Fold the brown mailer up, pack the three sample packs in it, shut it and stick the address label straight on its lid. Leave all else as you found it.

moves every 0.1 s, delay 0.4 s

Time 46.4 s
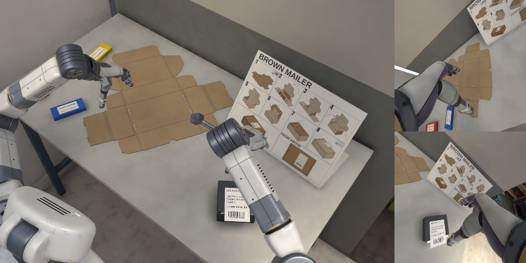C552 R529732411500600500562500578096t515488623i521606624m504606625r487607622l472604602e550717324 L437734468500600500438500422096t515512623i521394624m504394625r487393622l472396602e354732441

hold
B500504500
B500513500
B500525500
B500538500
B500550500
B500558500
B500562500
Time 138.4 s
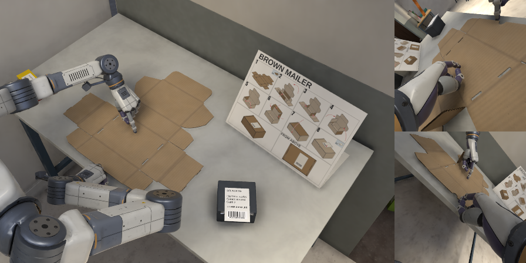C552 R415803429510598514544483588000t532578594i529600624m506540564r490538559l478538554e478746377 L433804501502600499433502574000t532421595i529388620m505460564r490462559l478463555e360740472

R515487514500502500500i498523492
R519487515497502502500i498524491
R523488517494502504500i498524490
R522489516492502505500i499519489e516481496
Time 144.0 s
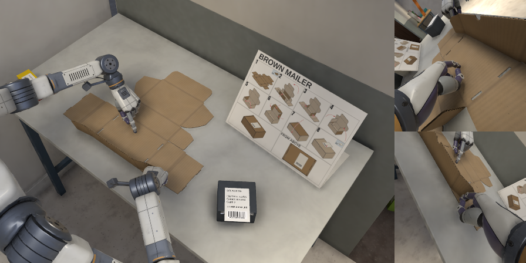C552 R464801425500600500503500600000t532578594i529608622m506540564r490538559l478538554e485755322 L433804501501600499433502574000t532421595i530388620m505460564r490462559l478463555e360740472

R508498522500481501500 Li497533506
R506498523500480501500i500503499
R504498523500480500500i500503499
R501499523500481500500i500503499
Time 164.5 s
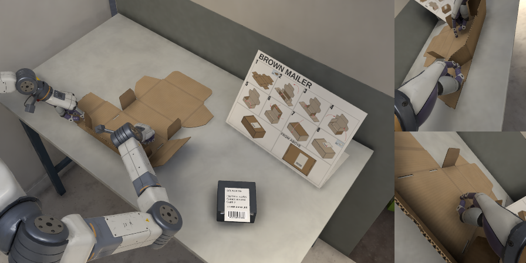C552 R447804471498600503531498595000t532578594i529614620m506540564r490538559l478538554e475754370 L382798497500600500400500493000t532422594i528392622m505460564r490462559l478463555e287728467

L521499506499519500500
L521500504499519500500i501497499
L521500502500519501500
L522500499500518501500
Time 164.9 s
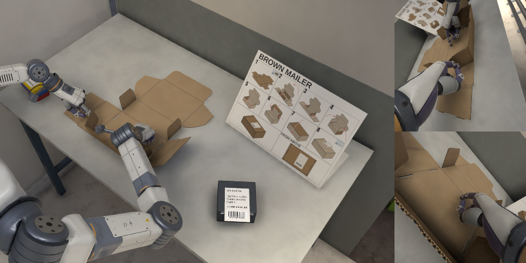C552 R448804471498600503531498595000t532578594i529614620m506540564r490538559l478538554e475754370 L390796501500600501403500524000t532422594i528391621m505460564r490462559l478463555e299734472

L523500494500518500500
L522502487499518500500
L519504480499517500500i500499500e521502504
L512507477500513501500
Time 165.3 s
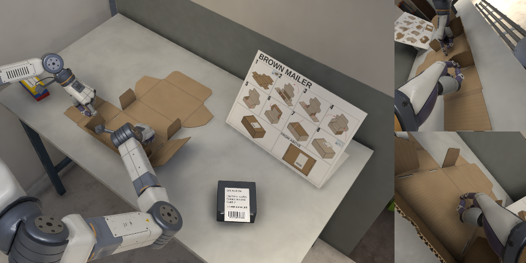C552 R448804471498600503531498595000t532578594i529614620m506540564r490538559l478538554e475754370 L397795502500600500411500546000t532422594i529390621m505460564r490462559l478463555e309737475

L505507478500507500500
L500507485
L499505494i501499499
hold
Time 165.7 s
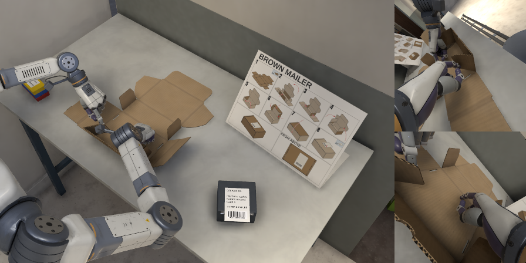C552 R448804471498600503531498595000t532578594i529614620m506540564r490538559l478538554e475754370 L405795496500600500426500567000t532422594i529389621m505460564r490462559l478463555e320739477

hold
Li501500500
hold
hold
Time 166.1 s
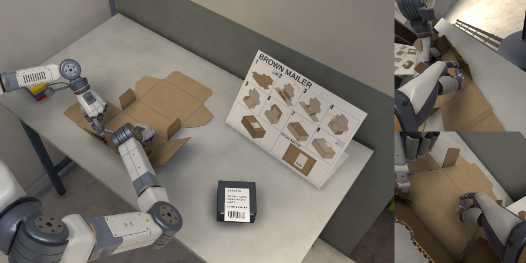C552 R447804471498600503531498595000t532578594i529614620m506540564r490538559l478538554e475754370 L406797489501600501430500572000t532422594i528389621m505460564r490462559l478463555e319740476

L501502501
hold
Li501500500
hold
hold
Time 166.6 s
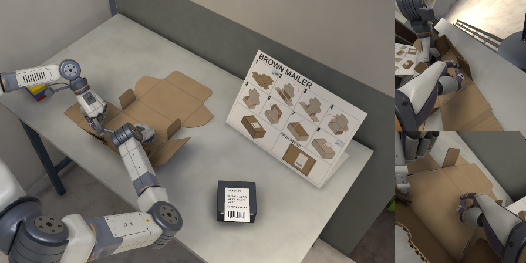C552 R448804471498600503531498595000t532578594i529614620m506540564r490538559l478538554e475754370 L406797489501600500430500572000t532422594i529390621m505460564r490462559l478463555e319740476

L499499513500497501500
L495495525500492501500
L484494535500487500500
L475495537499484500500
L471499533499483500500
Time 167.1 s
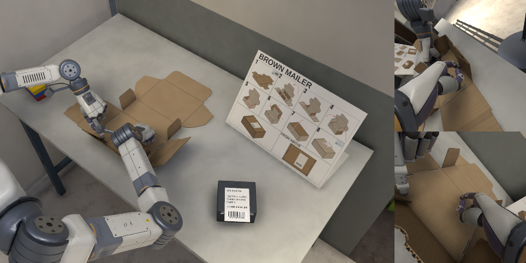C552 R448804471498600503531498595000t532578594i529614620m506540564r490538559l478538554e475754370 L406797489500600500430500571000t532422594i529390621m505460564r490462559l478463555e319740476

L475503526500482500500i499500500
L479505521500481500500
L483505518500481500500
L484503515500481500500
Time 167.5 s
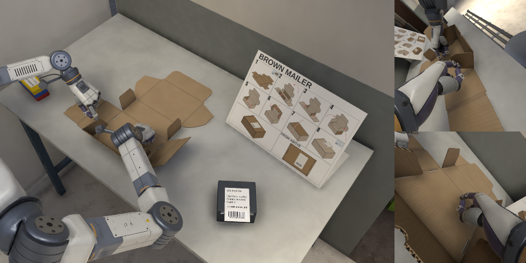C552 R447804471498600503531498595000t532578594i529614620m506540564r490538559l478538554e475754370 L396794503500600500416500554000t532422594i530390621m505460564r490462559l478463555e311736476

L483501511500481500500e475488494
L483499508500481500500
L482498507500480500500
L482498507500481500500
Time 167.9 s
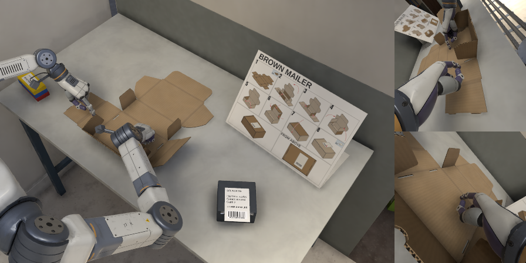C552 R448804471498600503531498595000t532578594i529614620m506540564r490538559l478538554e475754370 L388794510500600500404500529000t532422594i529390621m505460564r490462559l478463555e302734473

L482498507499481501500
L483498507499481500500
L484500507500481500500
L485502507500481500500
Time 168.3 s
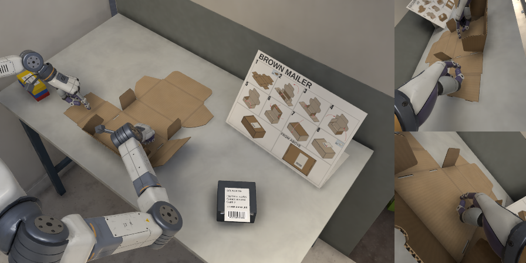C552 R448804471498600503531498595000t532578594i529614620m506540564r490538559l478538554e475754370 L381793511500600500400500505000t532422594i529390621m505460564r490462559l478463555e294730471

L486505508500481500500
L488508509499480500500
L489511509499481501500
L491513509500481501500
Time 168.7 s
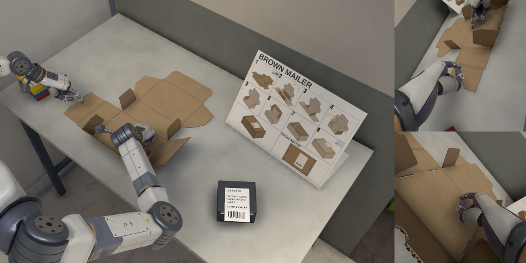C552 R447804471498600503531498595000t532578594i529614620m506540564r490538559l478538554e475754370 L373792513500600500403500475000t532422594i529390621m505460564r490462559l478463555e283722467

L492515509500481500500
L493518508500483500500
L495520507500486500500
L499520505500492500500
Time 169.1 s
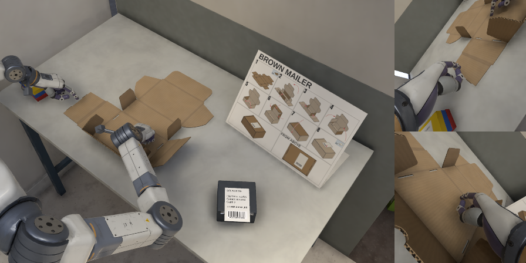C552 R447804471498600503531498595000t532578594i529614620m506540564r490538559l478538554e475754370 L368794516500600500412500452000t532422594i529390621m505460564r490462559l478463555e281720466

L502518503
L503513501
L505508499
L509506495
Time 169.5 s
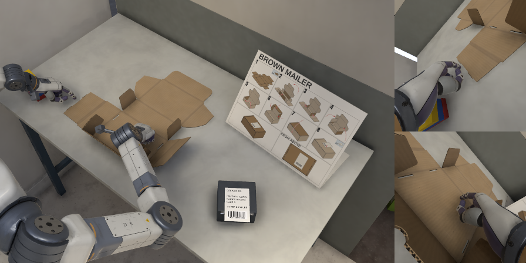C552 R447804471498600503531498595000t532578594i529614620m506540564r490538559l478538554e475754370 L365802518500600500425501433000t532422594i529390621m505460564r490462559l478463555e281723465

L513505493499500501500
L511504495i501502501
hold
L505504498i504500500
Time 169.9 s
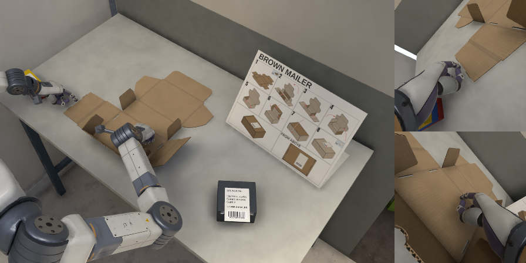C552 R447804471498600503531498595000t532578594i529614620m506540564r490538559l478538554e475754370 L366804517501600501426502433000t532422594i528389621m505460564r490462559l478463555e281725464

L504503498i505500500
L504501499496502498500i506500500
L503499499493502495500i507500500
L503498500492502492500i508500500
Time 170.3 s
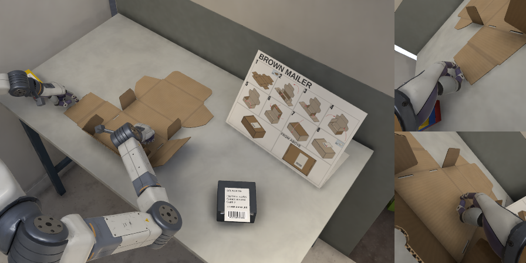C552 R447804471498600503531498595000t532578594i529614620m506540564r490538559l478538554e475754370 L368804516501600502427502432000t532422594i524391622m505460564r490462559l478463555e282726464

L504496499492502491500i509500500
L505494499492502490500i509500500
L506493498492502490500i510500500
L508492497492503491500
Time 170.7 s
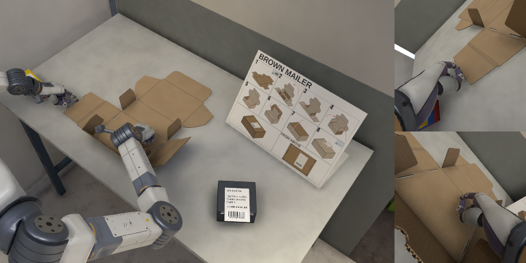C552 R447804471498600503531498595000t532578594i529614620m506540564r490538559l478538554e475754370 L368803516505600496427501432000t532422594i523390621m505460564r490462559l478463555e281725464

L509490496493503492500i511500500
L510489495495503494500i511500499e499494501
L509488496i508500499
L511488495500502500500i506500499
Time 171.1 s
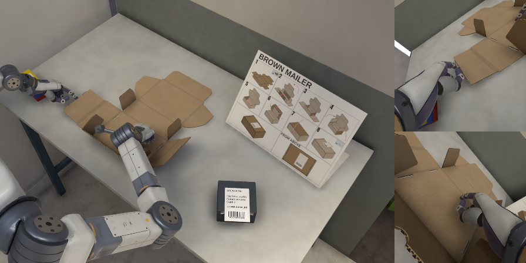C552 R447804471498600503531498595000t532578594i529614620m506540564r490538559l478538554e475754370 L368800516519597486428504431000t532422594i525390622m505460564r490462559l478463555e280722464

L513489493501501503500i503501500
L515489491503501506500i501502500
L516491491505502508500i499501500
L516505493508505509500i498501500
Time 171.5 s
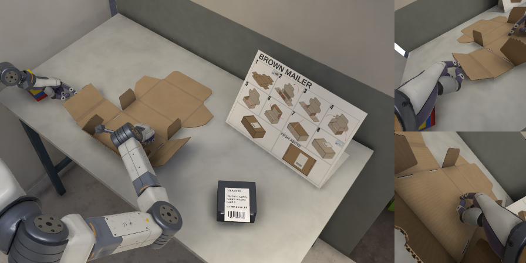C552 R447804471498600503531498595000t532578594i529614620m506540564r490538559l478538554e475754370 L371794513525595481427506432000t532422594i534389621m505460564r490462559l478463555e279719464

L515519495509509509500i498500500
L513525497509513509500i498500500
L510520500508515508500i497500501
L509505501506516507500
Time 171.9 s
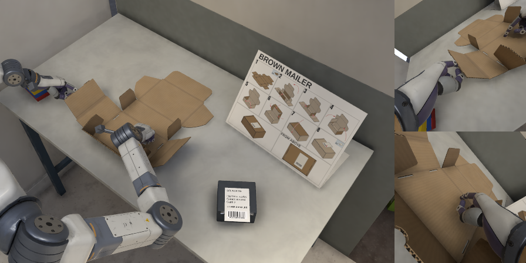C552 R448804471498600503531498595000t532578594i529614620m506540564r490538559l478538554e475754370 L376790509517598487426504433000t532422594i535391621m505460564r490462559l478463555e279718465

L509490501504517506500i497499500
L511480501503517503500
L514477500501516501500i498499500
L521475496500516500500
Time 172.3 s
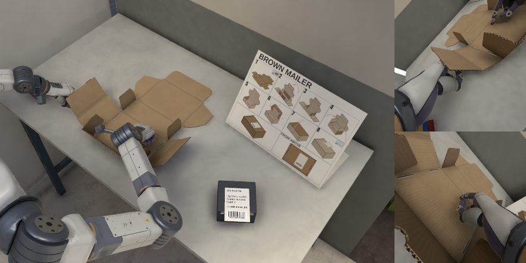C552 R447804471498600503531498595000t532578594i529614620m506540564r490538559l478538554e475754370 L380798508504600497414502449000t532422594i532391621m505460564r490462559l478463555e285725467

L527475491499516500500
L529477489499517500500i500499499
L527480491499516501500
L529487490499516501500
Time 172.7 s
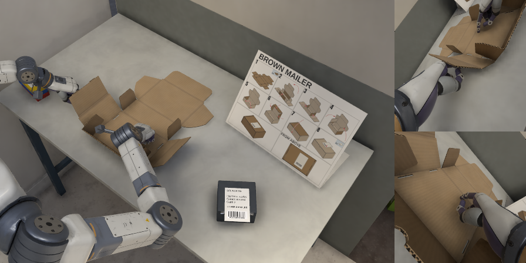C552 R447804471498600503531498595000t532578594i529614620m506540564r490538559l478538554e475754370 L384789507500600501405500470000t532422594i529390622m505460564r490462559l478463555e287724469

L531493489500515500500i501498499
L521499492500510500500
L509501498
L502502502499501500500
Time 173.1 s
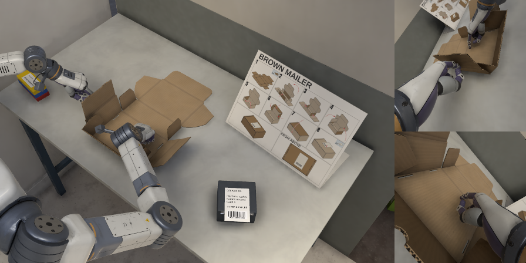C552 R447804471498600503531498595000t532578594i529614620m506540564r490538559l478538554e475754370 L395779502500600500400500493000t532422594i528391622m505460564r490462559l478463555e294725473

Li502497499
hold
L503501502i502497499
L504492502i502497499
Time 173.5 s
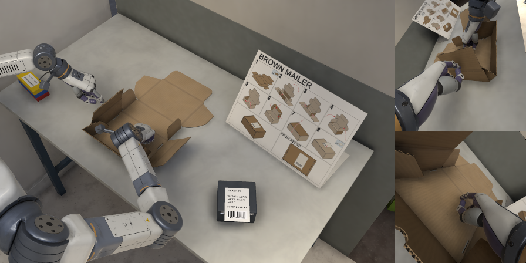C552 R447804471498600503531498595000t532578594i529614620m506540564r490538559l478538554e475754370 L402777499500600501400500505000t532422594i528392622m505460564r490462559l478463555e301728476

L505480502e501491504
L507469503i502497499e502487506
L509464506499502500500
L514469513499505500500
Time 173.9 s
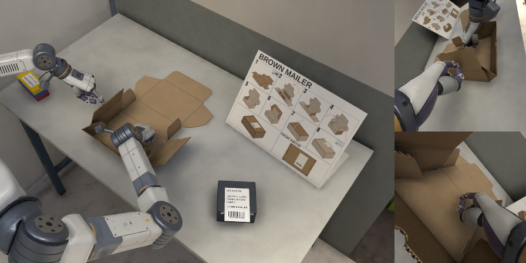C552 R447804471498600503531498595000t532578594i529614620m506540564r490538559l478538554e475754370 L402776498500600500400500505000t532422594i529391621m505460564r490462559l478463555e302728476

L520479521500509500500i500499500
L526491530500513501500i499501500
L530499537500516501500i498502501
L532503541500517501500
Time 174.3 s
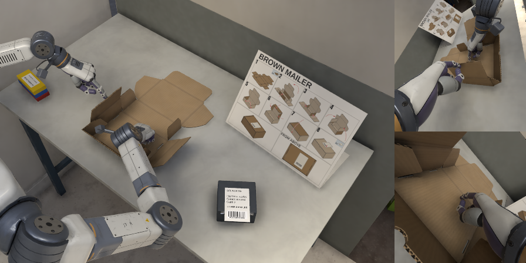C552 R447804471498600503531498595000t532578594i529614620m506540564r490538559l478538554e475754370 L404763499501600500400500507000t532422594i530389621m505460564r490462559l478463555e303724478

L532505539500517500500
L529510531502517499500
L525518522506516497500
L520529508511515494500
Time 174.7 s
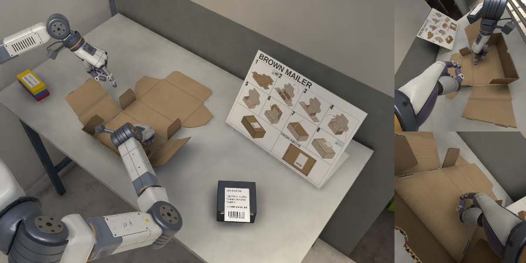C552 R447804471498600503531498595000t532578594i529614620m506540564r490538559l478538554e475754370 L415759511500600500404500526000t532422594i529389621m505460564r490462559l478463555e319724483

L515536497513514492500
L510536492513511493500
L507529493510508494500e486515495
L504518496506504496500
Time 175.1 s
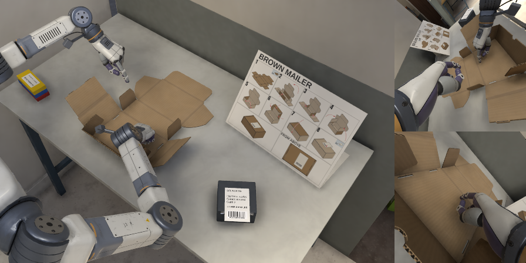C552 R448804471498600503531498595000t532578594i530614620m506540564r490538559l478538554e475754370 L426763522504600505413501548000t532422594i529390622m505460564r490462559l478463555e342722484

hold
hold
hold
L502503503
